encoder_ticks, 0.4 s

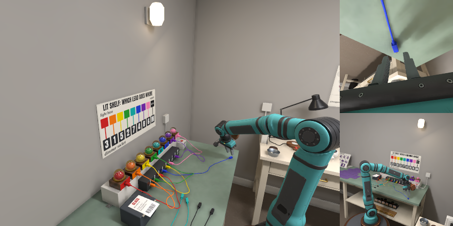R joints 27 -12 125 -28 66 94, 428 -292 55, -14 -42 -90, 95 -32 1, 30. Camera 5 828 681, 64 -71 -29, -74 -67 1
2352,1912,3471,1726,2794,3116,30

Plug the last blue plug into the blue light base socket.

2363,1930,3500,1715,2751,3134,30
